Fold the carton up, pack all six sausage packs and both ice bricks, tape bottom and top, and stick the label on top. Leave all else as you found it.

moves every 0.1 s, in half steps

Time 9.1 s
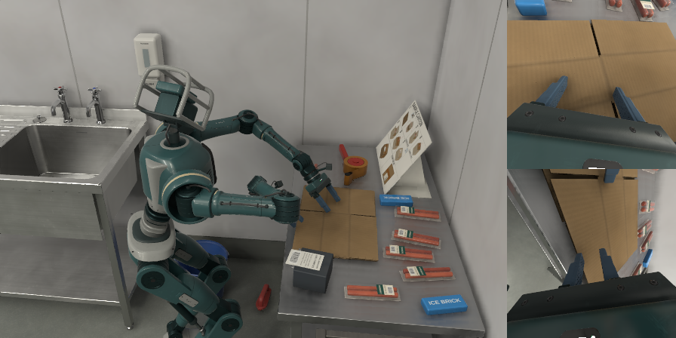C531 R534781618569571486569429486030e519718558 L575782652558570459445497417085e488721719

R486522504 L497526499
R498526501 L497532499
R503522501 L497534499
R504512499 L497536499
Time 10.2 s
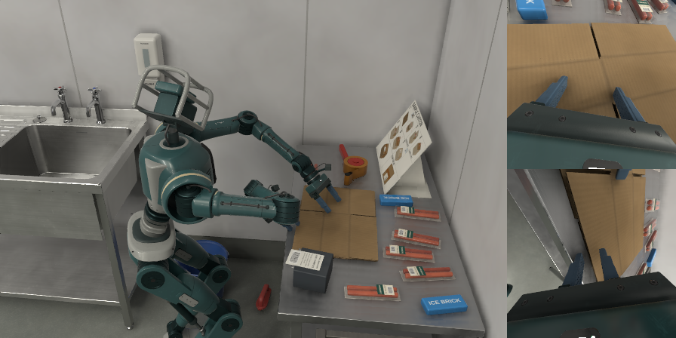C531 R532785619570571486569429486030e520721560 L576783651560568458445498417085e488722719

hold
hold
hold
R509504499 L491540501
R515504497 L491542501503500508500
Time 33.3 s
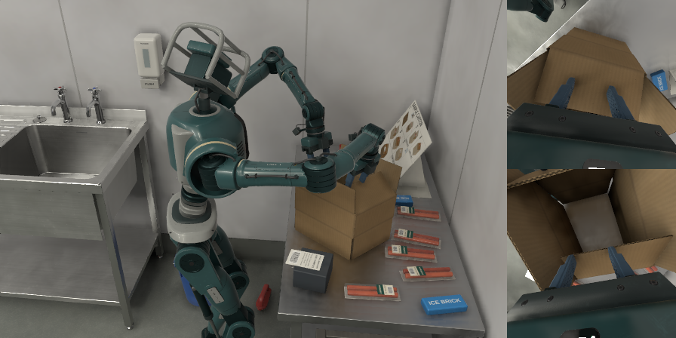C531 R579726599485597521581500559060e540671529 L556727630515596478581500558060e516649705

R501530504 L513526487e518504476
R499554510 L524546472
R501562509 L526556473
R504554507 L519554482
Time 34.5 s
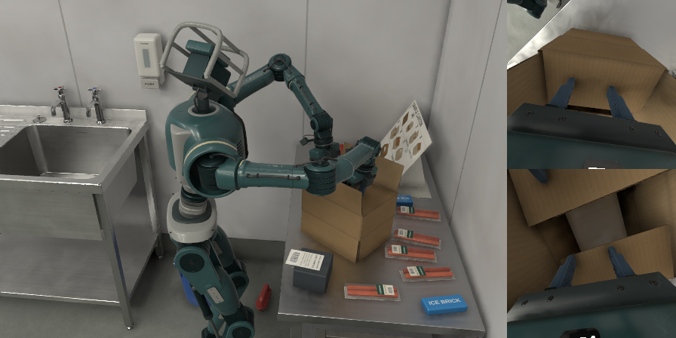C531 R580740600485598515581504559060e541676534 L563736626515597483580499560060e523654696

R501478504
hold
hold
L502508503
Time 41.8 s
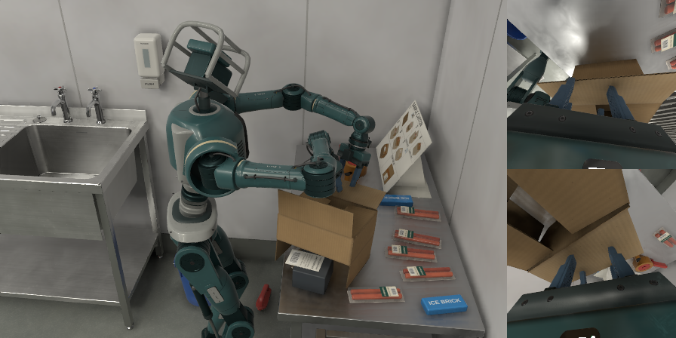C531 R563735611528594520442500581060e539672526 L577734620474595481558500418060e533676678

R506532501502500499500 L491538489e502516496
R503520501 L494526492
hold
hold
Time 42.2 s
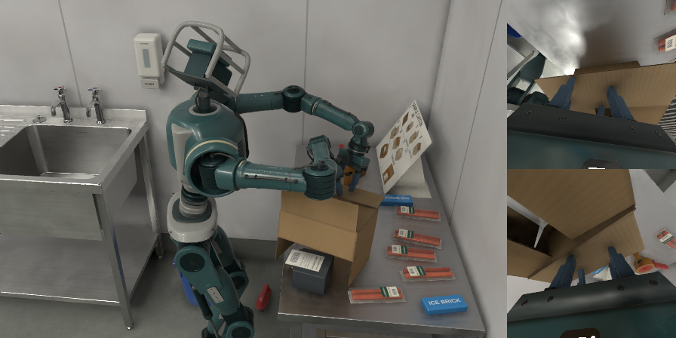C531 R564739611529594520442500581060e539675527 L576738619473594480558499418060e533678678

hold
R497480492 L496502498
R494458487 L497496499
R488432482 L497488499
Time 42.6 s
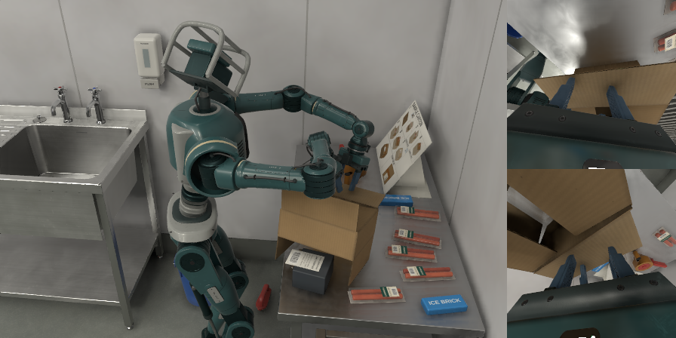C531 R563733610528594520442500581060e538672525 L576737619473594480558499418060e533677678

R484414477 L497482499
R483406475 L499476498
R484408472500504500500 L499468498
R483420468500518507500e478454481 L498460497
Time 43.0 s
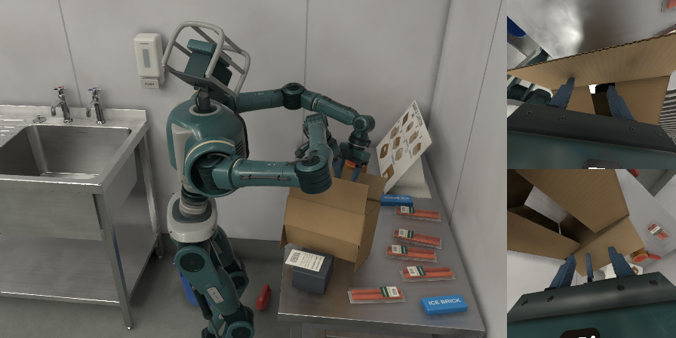C531 R560713604529594520444500583060e534664519 L575731619473594480557499418060e533675678

R483432463499536513500 L499454498
R480444456500544514500 L499448498
R479454447501548516500 L502444503
R479464440499548517500 L514442517504500492500e496458501
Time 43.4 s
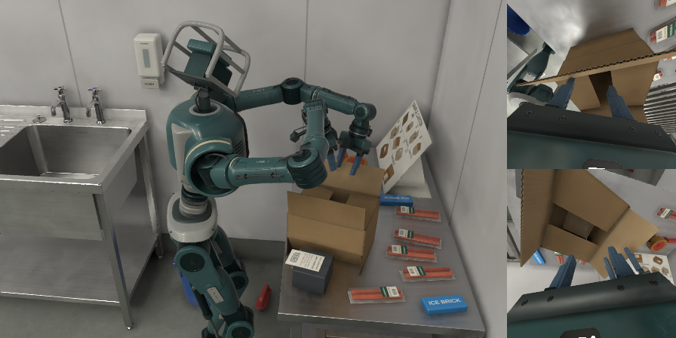C531 R556703595524596512470495595060e529657515 L575721619473594480558499418060e532670678

R478474435499548517500 L523442535510500486500
R476482432500548514500 L527438544512500482500
R475486430500546514500 L529438543512500482500
R475486430499546517500 L529438543512500482500
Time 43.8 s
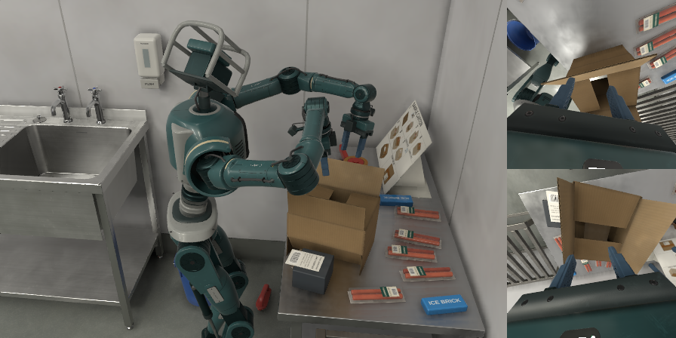C531 R550698579515599504510494599060e523656506 L581706629486598488557499418060e530661680

R477488429499548517500 L528442542513500484500
R477488429499548517500e459502460 L523452535510500486500
R476488432498546516500 L517466522508500490500
R481488446501538512500 L509482513
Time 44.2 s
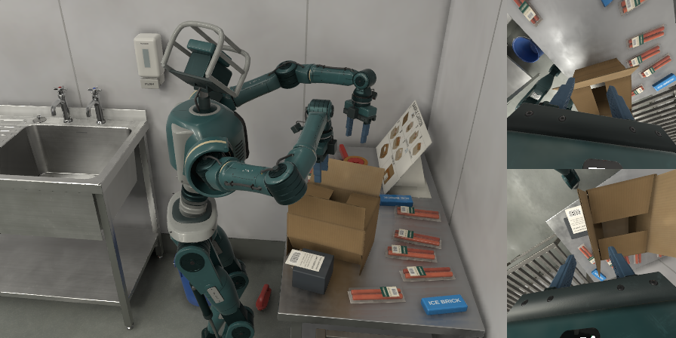C531 R545695564504600501543497590060e514657498 L586697635495600495558499418060e528655681

R486492461499526510500
R493498478499514506500
R498500494
L500500500
hold
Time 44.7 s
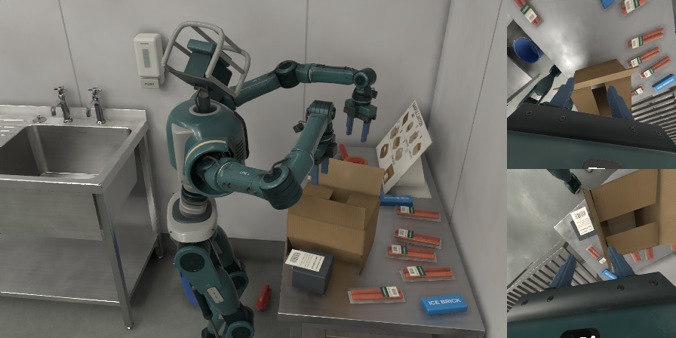C531 R544694561501600500552499586060e511658495 L586697635495600495558499418060e528654680

R500502500500498500480
R504516502505496497500
R508536504511494495500
R513558508516492492500
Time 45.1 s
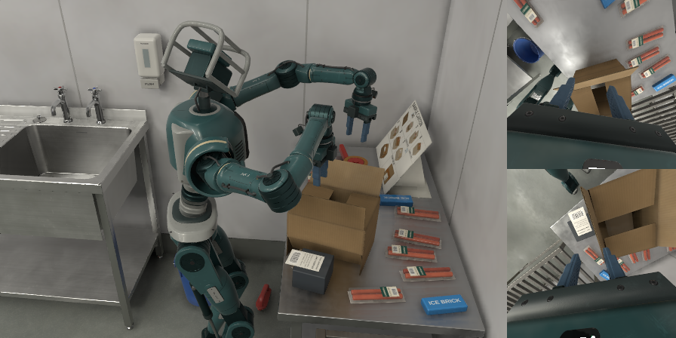C531 R545698561503600504549495587040e510660493 L586697635495600495558499418060e528654680

R517574511519490489500
R517580511518490491500
R514582510512492492500e487532484
R512582514507496496500e498522494
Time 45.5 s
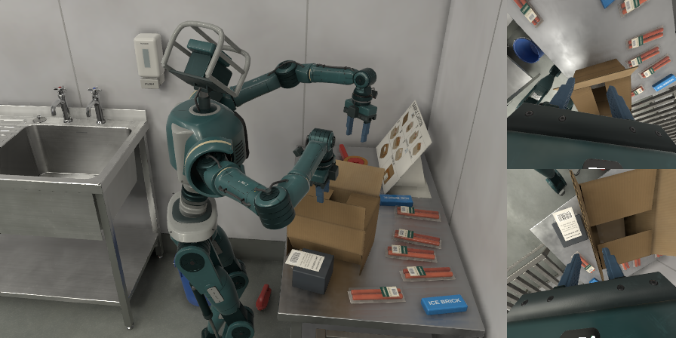C531 R548714563508598516543482589040e507669489 L586697635495600495557499418060e528654680

R510578515
R508564512
R504546507500500500460
R502524503
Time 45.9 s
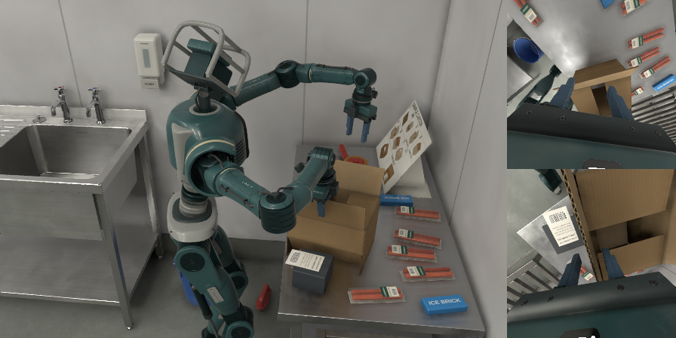C531 R549728566509598518542480589040e509673490 L586697635495600495558499418060e528654681

hold
hold
hold
hold
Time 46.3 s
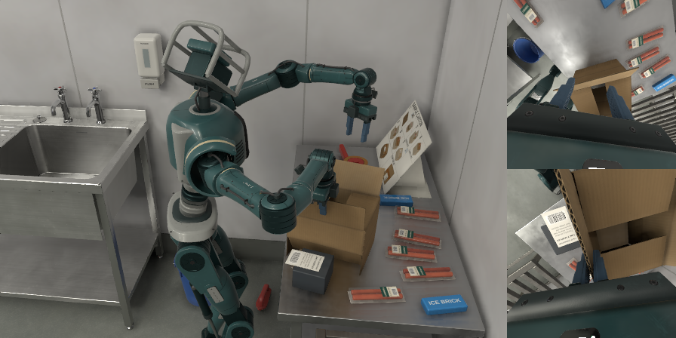C531 R549729566509598518542480589005e509673490 L586697635495600495558499418060e528654681

hold
hold
R499500503
R498498511500504500500
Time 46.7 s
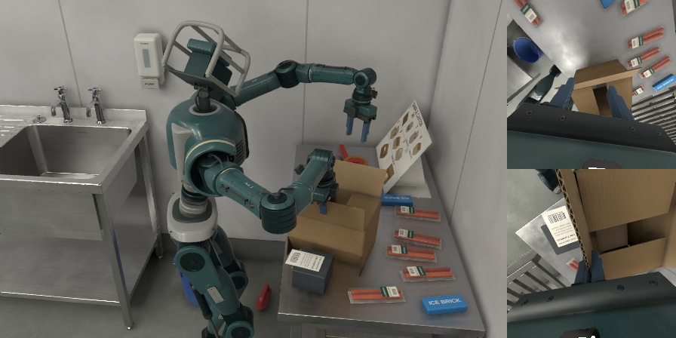C531 R549729566509598517542481589003e510673490 L586697635495600495558499418060e528654681

R496498522502510499500
R496496537502516499500
R493496548502522499500
R492498553503524501500
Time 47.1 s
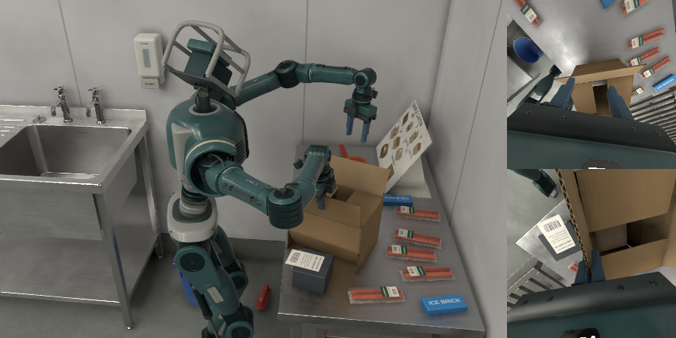C531 R548729573511598516552480583003e515671494 L586697635495600495558499418060e528654680

R494500552503522501500e538486535
R493498550503522501500e538482542
R494498552502522499500
R494498552502520499500 L507502503501500497500
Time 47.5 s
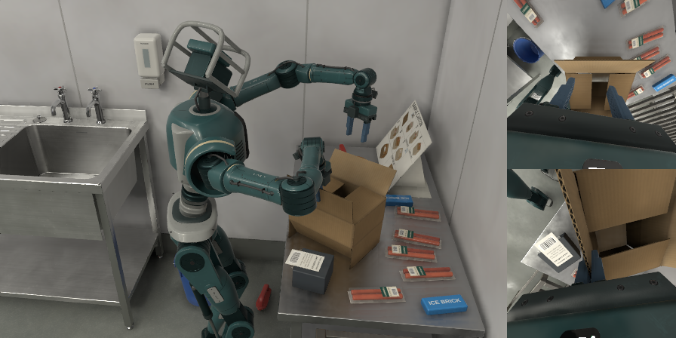C531 R547729584514598514566480573003e524668503 L586697635495600495558499418060e528654680

R496500551503520501500 L513506508499500496500
R497500553503520501500 L521512513498498494500e501500504
R498500552503520501500 L525514517498498494500
R499500542503516501500 L527514518497500492500
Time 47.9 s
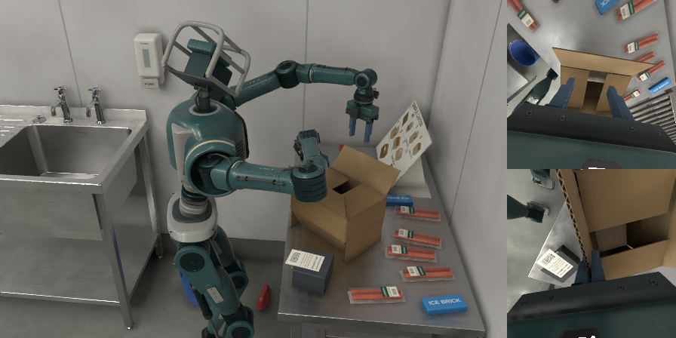C531 R546729595516598512576480561003e531666514 L590699638499600495558496419060e528655681

R498502530500512500513 L525516517499500491500
R498502516500506500500 L527514516499500491500
R498498504500502500524 L528514517498500494500
R498488497 L528516517497498492500
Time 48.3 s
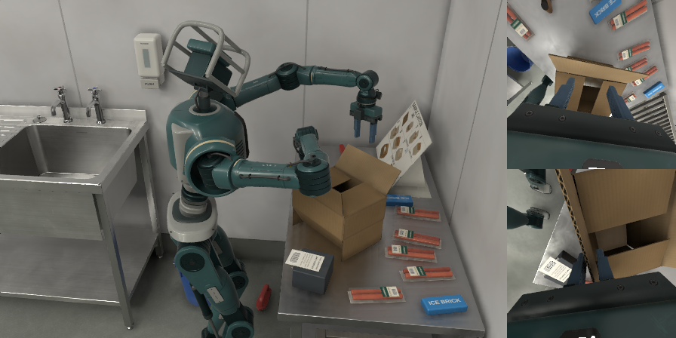C531 R546729599517598511580480557025e534666518 L596702642504600493558492419060e529657682

R497474495500500500512 L524518515499498491500
R491454494 L524518515499500491500
R487436492500498500506 L524520515499500491500
R487428492e482462488 L524520515497500492500
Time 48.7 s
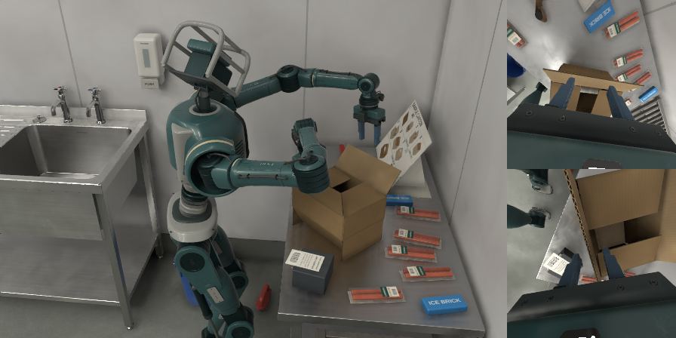C531 R544720598517598511580480557043e532662517 L601706645510599492558487419060e529660684

R487432492500494500518e482464491 L523520516498500494500
R488456496495470496500e489480495 L523522516500498493500
R487484499489442491500e499498498 L523522513499498491500
R488498501485428488500e502500503 L519518511498500494500
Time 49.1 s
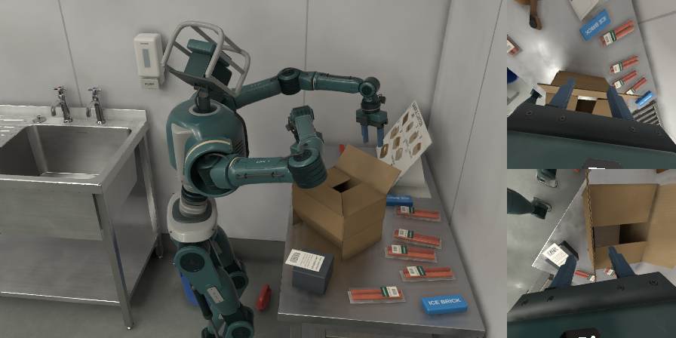C531 R542710597517598512564480574061e530657515 L606710648516598491557484420060e530663685

R487500502485426488500 L514512510499500496500
R487500502488426489500
R487500502488426489500 L501502502
R487500499485426488500
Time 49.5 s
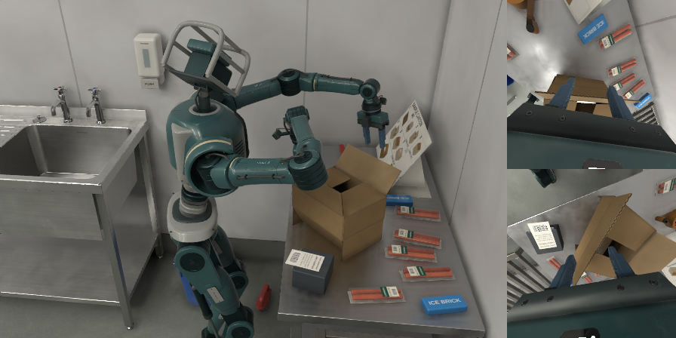C531 R539710597519597513514485598061e530658515 L608712649518598491557482420060e530664685

R487498502485424488500e499500498
R487498502485424488500e498498497
R487500502487428487500e499500498
R490500499489442491500
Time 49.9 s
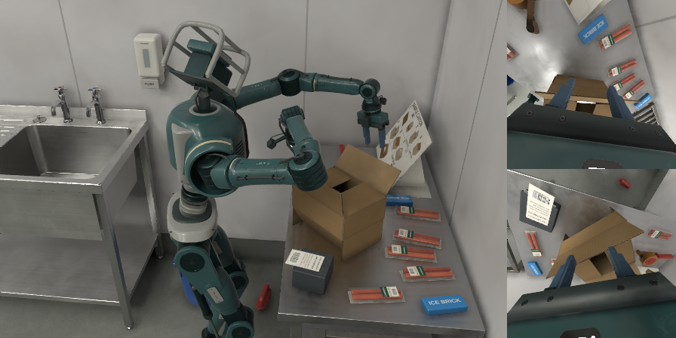C531 R536710597521597514459496591061e530658515 L608712649518598491557482420060e530664685

R493500500491458494500
R496500501496476498500
hold
R500500500500500500500
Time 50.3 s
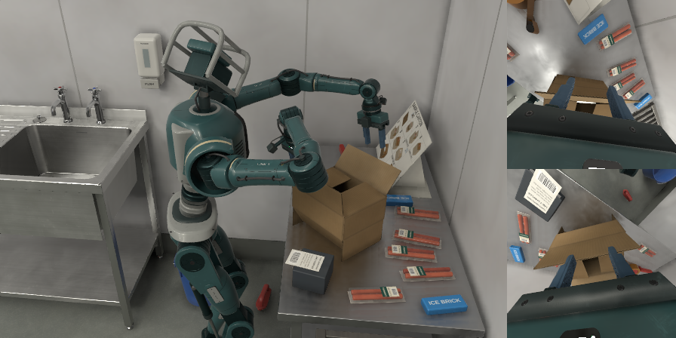C531 R535710597520597515441500581061e530659514 L608712649518598491557482420060e530664685

hold
R500506500 L499506498
R503536501 L494532494
R505566504 L486560490e501516516
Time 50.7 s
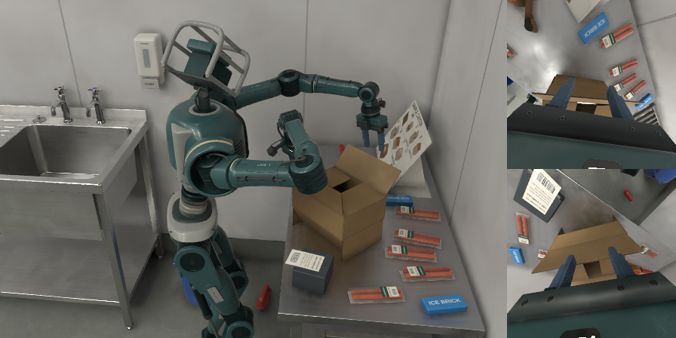C531 R535715597521597514442500581061e530661515 L607717648517598491557482420060e530665686

R510568508 L485568488e501520516
R514548510 L485556488499500503500e498518511
R519520514 L477530484
R525500517 L470502479502502503500
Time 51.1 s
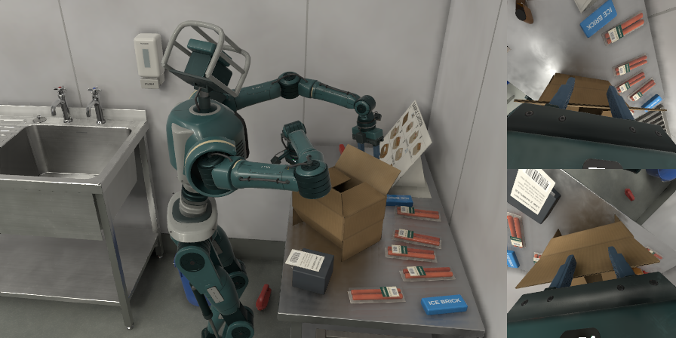C531 R539723600520597514442500581061e533666517 L603726645516598491557483420060e530668689

R528490520 L466482477504502509500
R530490521 L463474474506502516500
R534494523502500499500 L457476468506502520500
R535500524502500496500 L452480464506500520500
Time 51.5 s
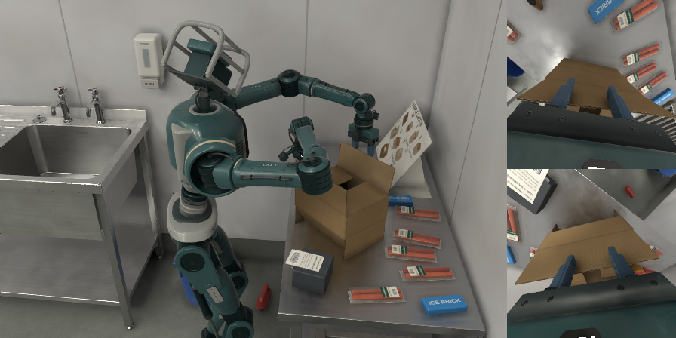C531 R544722604520597515442500581061e535666521 L596722640507600494557492418060e530665686

R534504526504500495500 L451490463506500516500
R533508524504500495500 L450500464503500512500e499486488
R533514524504502495500 L448506462497500514500
R532520522504502495500 L448510462489500517500
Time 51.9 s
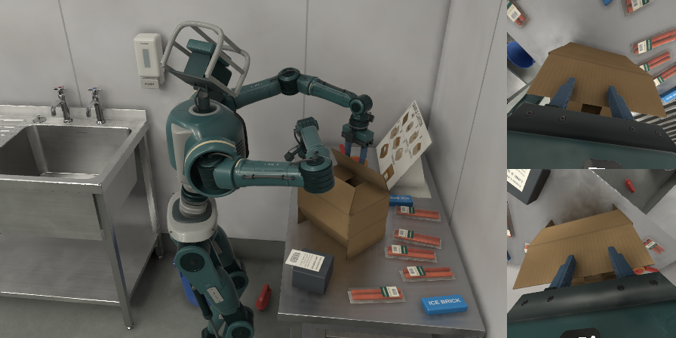C531 R550724608522596516441500581061e537667525 L586720634498600497558499418060e530663683

R541524526506502491500 L440528453482500524500
R554532531507502488500 L430552441479502530500
R507502500500500500500 L508504502500500500500
R502488499 L523498513504498495500
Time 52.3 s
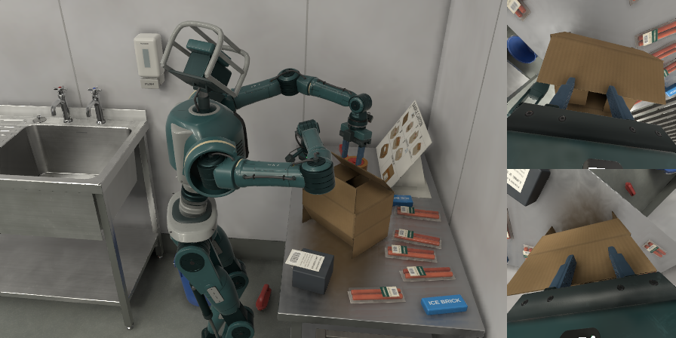C531 R550726608519597514441500580061e538669526 L585717634496600496557499418060e530663684

R497496499
hold
L502504503498498501500
R502500499500500500500 L505504504
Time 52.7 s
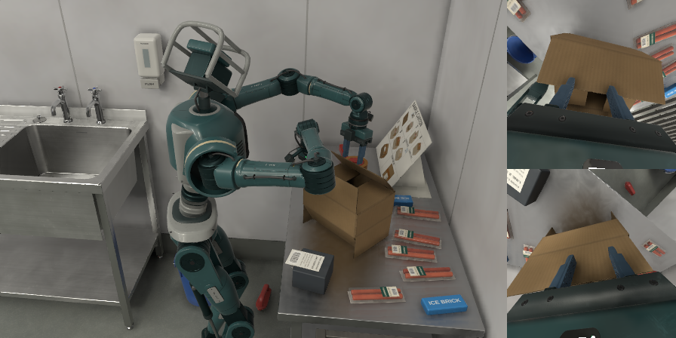C531 R550726609521597515441500581061e538669526 L584718633494600494558499418060e530663684

L511496509
L521488517502498499500
R499498498 L533482524503498498500
R501494497 L540480528e502492477
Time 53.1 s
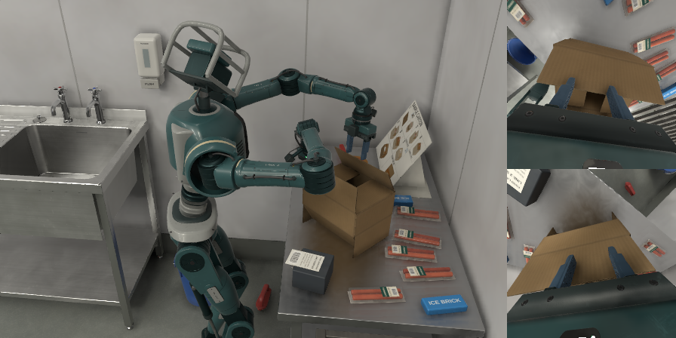C531 R549726609520597515441500581061e538669525 L589714636495600495558499419060e530663683

R501490494 L548492533503498498500
R501488494 L554506534
R501486494 L544528526503498498500
R503488493 L533546517503498498500
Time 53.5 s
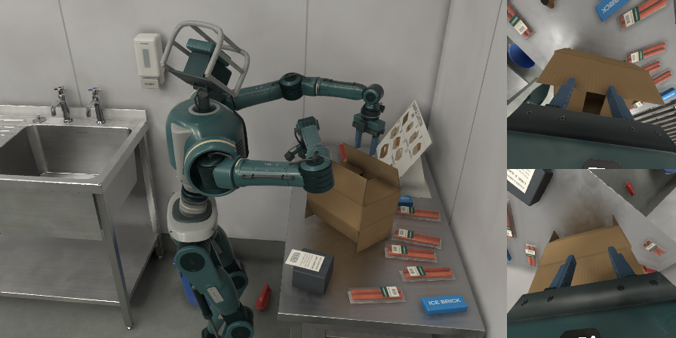C531 R550723607521597515441500581061e537667524 L597715642496600496559499419060e532665676

R503490493499500503500 L519554507503498498500
R502492496 L506550501503498498500
L500536500
R502500499 L502520503
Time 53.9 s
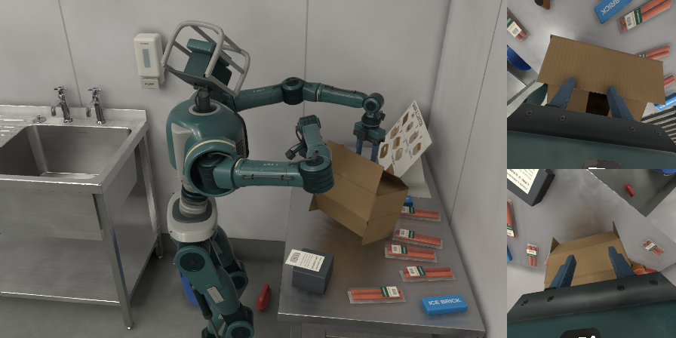C531 R550722607519597515441500581061e537667524 L598722642497600497559499419060e533669676

hold
hold
L497502499
L493498497
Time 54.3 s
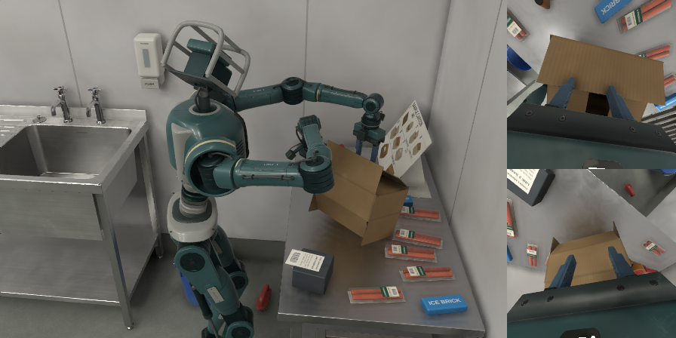C531 R550722606519597515441500581061e537667523 L598722642497600497559499420060e533669676

R500500500 L489492495
L486488493
L482482488
L481482486
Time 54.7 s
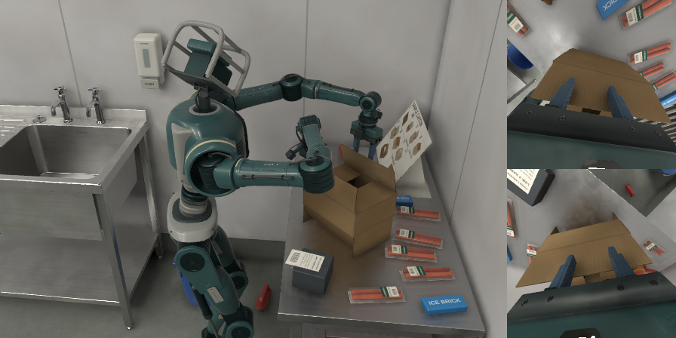C531 R550722607519597515441500581061e537667523 L595719639497600497560500420060e532667679

L480482484e494478509
L481480486
L486478490
L491480494
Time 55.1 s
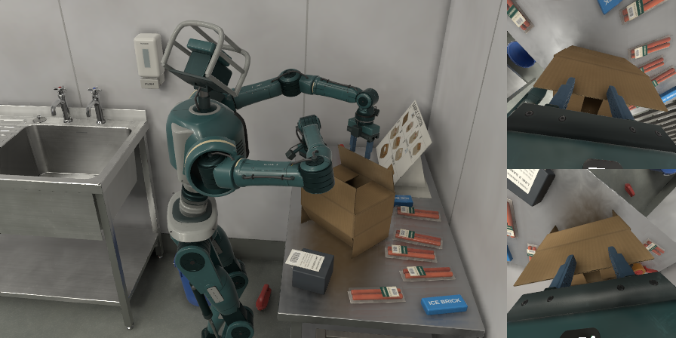C531 R550722606519597515441500581061e537667523 L591716637497600497560500420060e531663680

L495476496498500497500
L499470498498500494500
L505466504498500494500
L513468508498500494500
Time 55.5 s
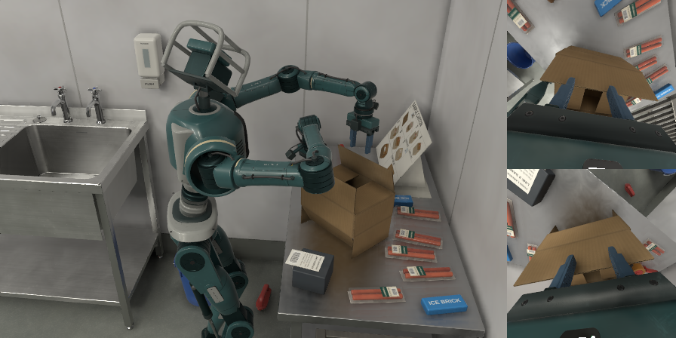C531 R550722606519597515441500581061e537667523 L591709637501600496560496420060e530660682

L524478518497500492500
L534488526499502491500
L538498528499502491500
L533504524498500494500
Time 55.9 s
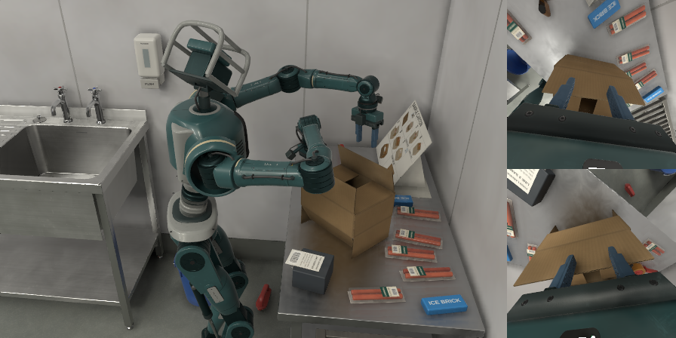C531 R550722607519597514441500581061e537667523 L598706642507600495559492419060e530659682

L519504514
L508502504
hold
hold
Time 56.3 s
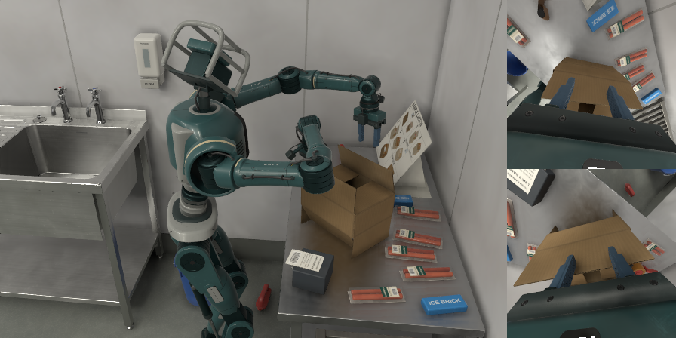C531 R550722606519597515441500581061e537667523 L600707643507600495559491420060e530661681

R506504491 L494526484500500507500
R509506484 L488554472499500517500
R508506487 L484572472502500521500e511538459
R505502497 L482570483501498516500e509532477
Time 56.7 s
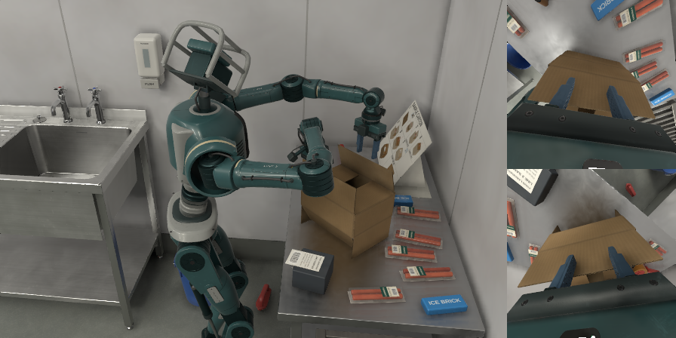C531 R551723604519597515441500581061e536667521 L598718638496600495560498420060e532666675

R505500504 L473548484498498511500
R507498507 L467524479497500507500
R516498513 L467512476496500508500
R527498518501500497500 L468512473492500510500
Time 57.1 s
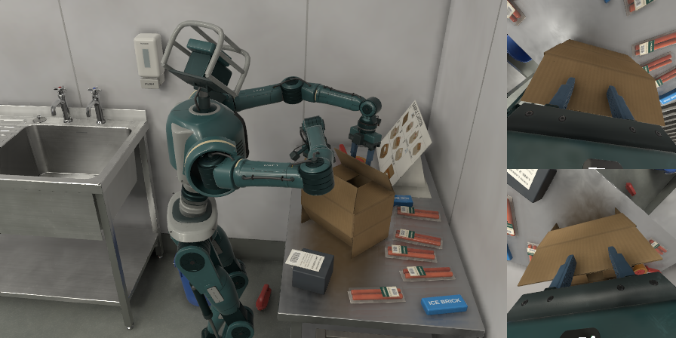C531 R554722606519597514441500580061e537668523 L591724634490599492560500420060e532669677

R533504524502500496500 L469516475490500514500
R534508526504500495500 L470520477490500514500
R530514523506500494500 L468522478489500512500
R526520521506500494500 L467524479491500511500
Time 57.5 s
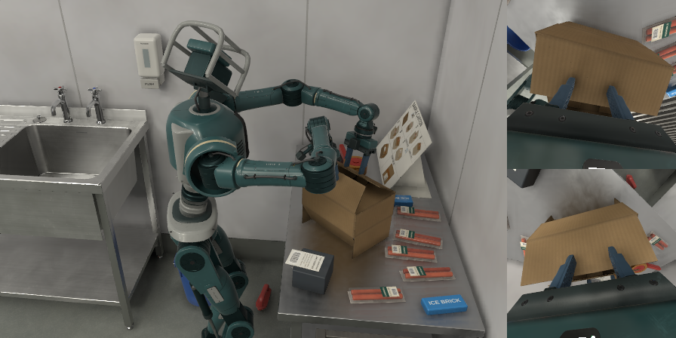C531 R560724611522596517440500580061e538669527 L585728630482597486560499420060e533672679

R520528520506502494500 L467528479492500513500e498516511
R514536517503502493500 L467530479492500513500e498512508
R505542511503502493500 L466530482492500510500e501514512
R497544507504502495500 L467528483492500510500
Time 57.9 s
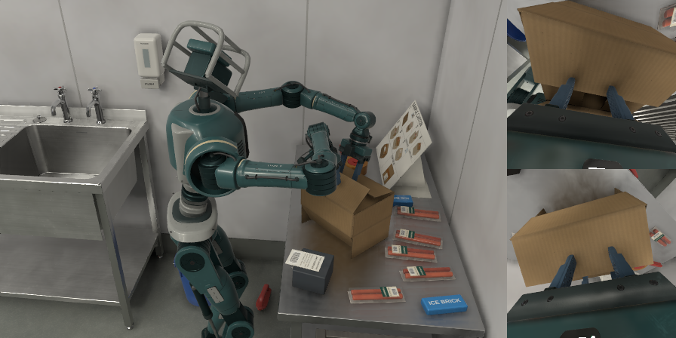C531 R562730614527594520441500581061e540672529 L578733626474595481559500420060e532675681

R494542502 L471528486
R492540498499502498500 L477526487497502502500
R491536497 L482526491
R492532498 L487524494
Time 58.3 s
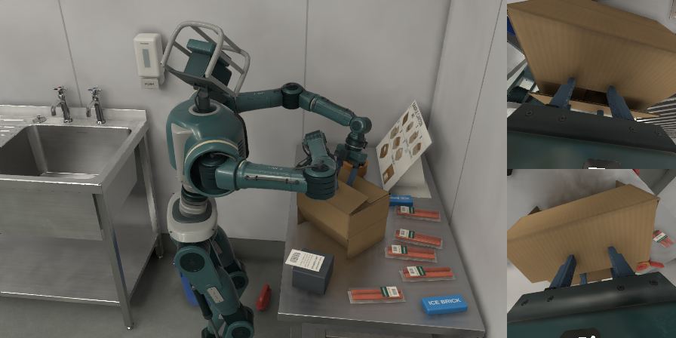C531 R561736614529593521442500581060e540676528 L574736624473594479559499419060e532677683

R493524497e501500502 L491526497
Re501500502
hold
hold
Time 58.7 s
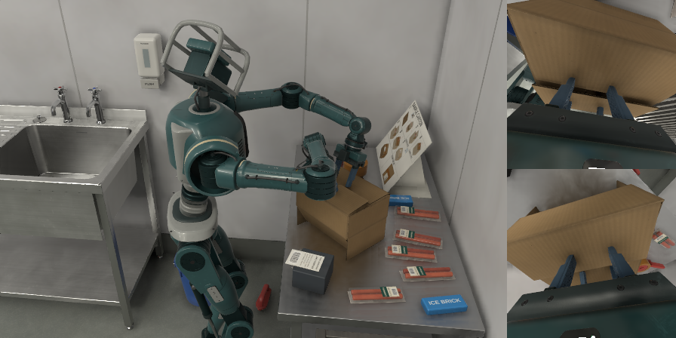C531 R560738614529593521442500581060e540676529 L574736624473594480558499419060e532677683

R495490496 L499506503
R492468496 L504484507
R490438492 L512448511
R487416492 L520418516
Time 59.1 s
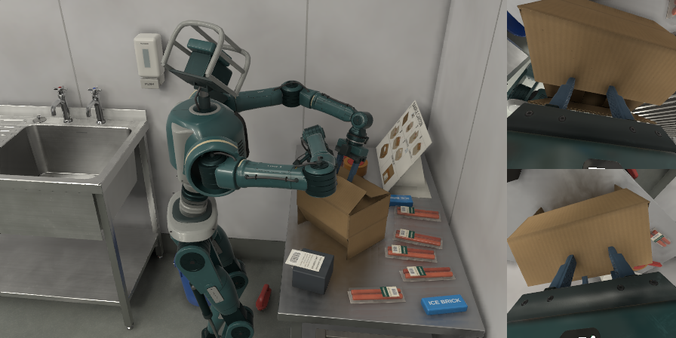C531 R559728613528594520442500581061e539673528 L575729625472594479559500419060e532675684

R487406492 L523408516
R495412489501506502500 L522410522502498499500e497452488
R526440471512538507500e484472477 L510424558508492497500e486450526
R562468452522572514500 L494442600512486497500e474456570
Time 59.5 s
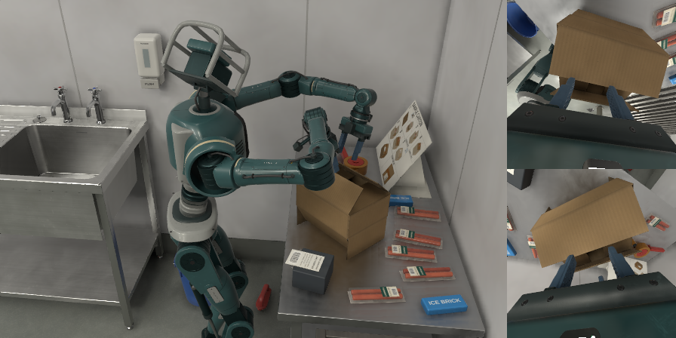C531 R562713609529594520458494591061e537664524 L578712634474595482562501421060e531666684

R577482439527588518500 L483452622514482496500e464464594
R577486432528590517500 L475454622516480494500e454464593
R573488425529590514500 L465454617516480494500e447466590
R568488419529590514500 L455458614516480494500e439470589
